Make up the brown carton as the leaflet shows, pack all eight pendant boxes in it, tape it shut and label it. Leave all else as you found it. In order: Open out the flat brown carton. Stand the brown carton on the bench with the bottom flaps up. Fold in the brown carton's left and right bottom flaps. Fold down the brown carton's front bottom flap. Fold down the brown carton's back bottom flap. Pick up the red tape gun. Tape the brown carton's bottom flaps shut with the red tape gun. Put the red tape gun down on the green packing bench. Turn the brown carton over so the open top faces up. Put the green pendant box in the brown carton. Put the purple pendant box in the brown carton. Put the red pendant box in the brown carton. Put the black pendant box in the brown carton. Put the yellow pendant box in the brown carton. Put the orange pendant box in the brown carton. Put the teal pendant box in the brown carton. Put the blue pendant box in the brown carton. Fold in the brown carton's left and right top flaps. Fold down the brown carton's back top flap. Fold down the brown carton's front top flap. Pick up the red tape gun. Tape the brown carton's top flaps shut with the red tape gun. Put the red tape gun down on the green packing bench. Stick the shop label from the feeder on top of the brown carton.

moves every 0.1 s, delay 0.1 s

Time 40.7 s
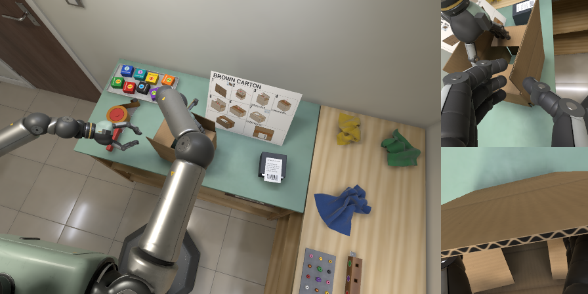C570 R461758367502600504584501445126t500424645i523574647m500574647r477574646e483651301 L417731343585552508488535407019t500520645i523482647m500482646r477482646e289694302

L519499478486477494500
Rt500502501 L536506484486477494500
L549513489487478495500
Rr500496502 L535511494492487497500
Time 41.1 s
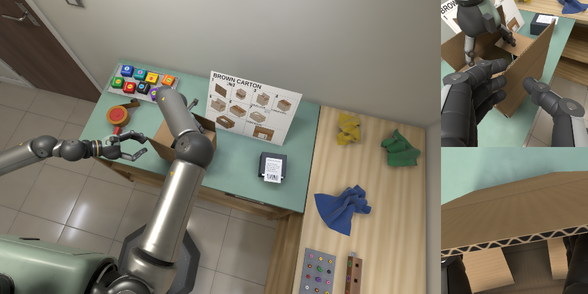C570 R460758367502600504584501445126t500424645i523574647m500574647r477574646e483651301 L427731335583548528524514404019t500520645i523482647m500482646r477482646e294706297

L513505497
hold
hold
Rr500497501
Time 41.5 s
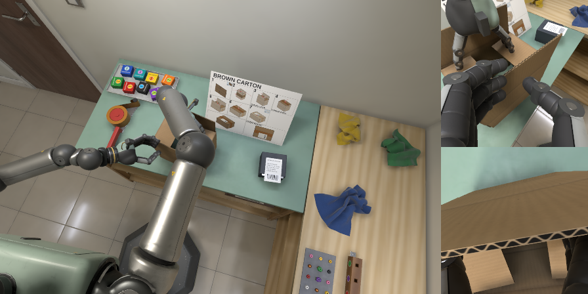C570 R461758367502600504584501445126t500424645i523574647m500574647r477573647e483651302 L436734334581549534536506407019t500520645i523482647m500482646r477482646e302712297

Rt500502501m500501500 L501499499
L502499499
L503499500
L503500500
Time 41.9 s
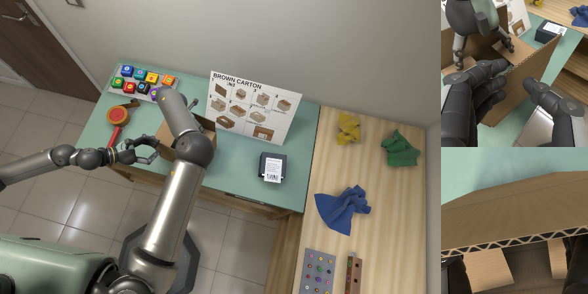C570 R461758367502600504584501445126t500424645i523574647m500574647r477574647e483651302 L436734334581549534535506407019t500520645i523482647m500482646r477482646e302712297

Rm500499500
Rr500497501
hold
L501499500500499500500
L508501503500496500500e511502504
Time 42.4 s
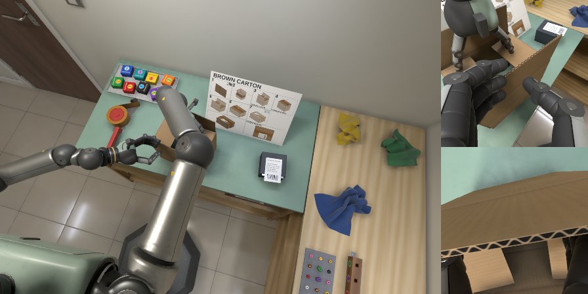C570 R461758367502600504584501445126t500424645i523574647m500574647r477574647e483651302 L436734334581549534535506407019t500520645i523482647m500482646r477482646e303713297

L517503507500493501500
L516504511499495503500
L511505513498498504500
L508506515497499505500
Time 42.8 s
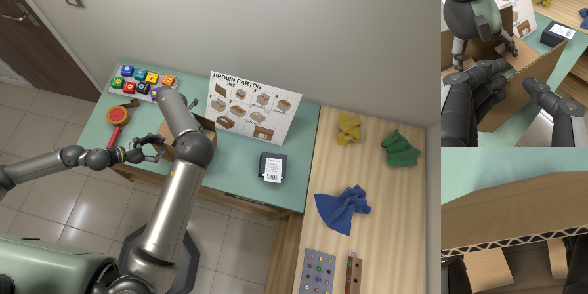C570 R461758367502600504584501445126t500424645i523574647m500574647r477574647e483651302 L442735337577551539541506409019t500520645i523482647m500482646r477483646e310714299

L508508517497500507500r500497501
Rr500497500 L509511518497500508500r500495502
L509515518496500507500r500493503
L507519515r500492503
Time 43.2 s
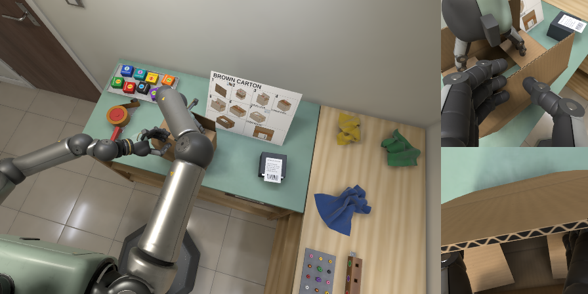C570 R461758367502600504584501445126t500424645i523574647m500574647r477574647e483651302 L445738343573558537542506409019t500520645i523482647m500482646r477487644e318712305

Rr500498501 L504522510r500490504
Rm500501500 L501524505500500499500r500489504e499504495
L499524501501500499500m500506498r500488505
L498520500501500499500m500503499r500489504
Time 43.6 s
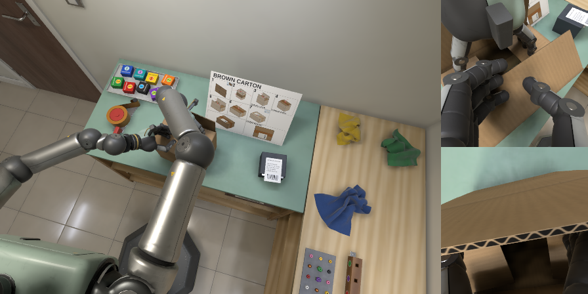C570 R461758367502600504584501445126t500424645i523574647m500574647r477573646e483651302 L448745349570561536541506409022t500520645i523482647m500480647r477485645e322712306

R500500498 L497519498500500499500m500501500r500489503
R499482497 L497516499500500499500
R499461496r500499501 L498513499
R499447497500499500500t500501500r500500501 Lr500495501
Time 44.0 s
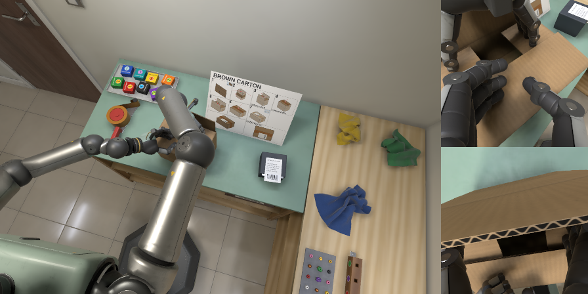C570 R461755367502600504584501445126t500425645i523574647m500574647r477572647e484649301 L448752349572560536541506409020t500520645i523482647m500482647r477479648e321714303

R500446497499498500500t500499500r500502500
R506449499499497500500 Lr500496501
R514454502498498501500m500499500 Lr500497501
R530471507496500502500 Lr500498501
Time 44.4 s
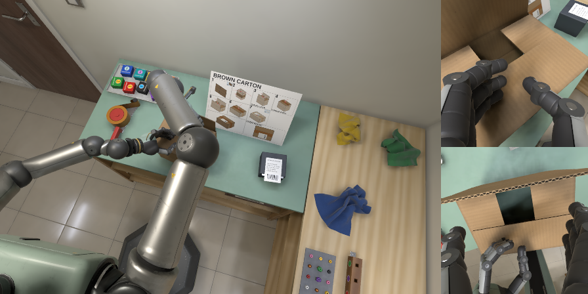C570 R461732366502600504585500448126t500424645i523574647m500575647r477574647e486635298 L448752349572559537541506409020t500520645i523482647m500482647r477478647e321715303

R544490512495502502500 Lr500499501
R549505513494504502500 L498506499r500499501
R544515511495504502500 Lr500500501
R526530506498503501500
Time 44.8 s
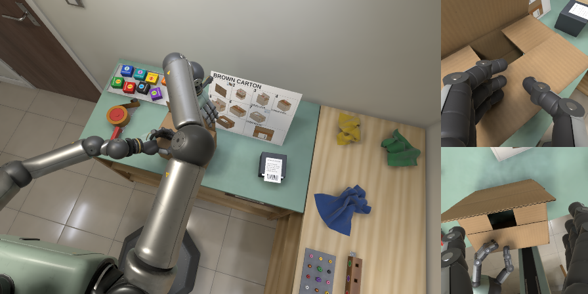C570 R479726371498600496584499445126t500424645i523574647m500573647r477574647e482636300 L448752349572559537542506409020t500520645i523482647m500482647r477479647e321715303

R509542499 Lr500500501
R501530495
R500511496500500500500
Lr500500501
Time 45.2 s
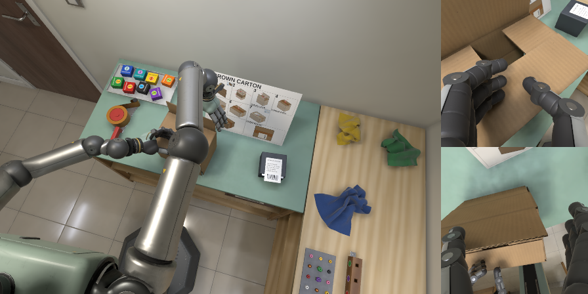C570 R485740372497600494582499443126t500424645i523574647m500573647r477574647e480647302 L448752349572559537542506409020t500520645i523482647m500482647r477481647e321715303

hold
Lr500501500
Lr500501500
R501500498 Lr500501500
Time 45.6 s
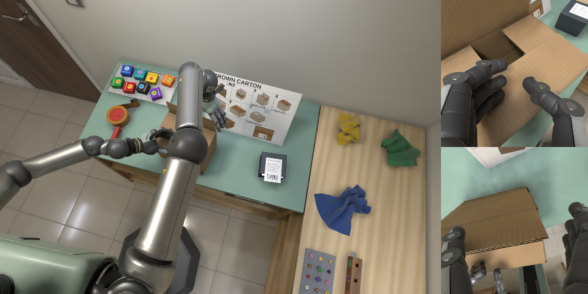C570 R485740372497600494582499443126t500424645i523574647m500573647r477574647e479648302 L448752349572559537542506409020t500520645i523482647m500482647r477481647e321715303

R501500497 Lr500501500
hold
Lr500502500
hold
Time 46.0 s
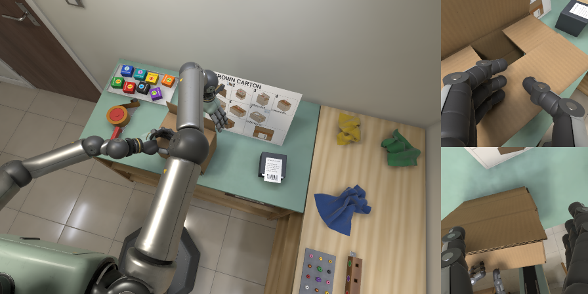C570 R486740372497600494582499443126t500424645i523574647m500573647r477574647e480648302 L448752349572559537542507409020t500520645i523482647m500482647r477481647e321715303

hold
L499508497
L499509497
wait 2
R496501488 L499509497r500502501
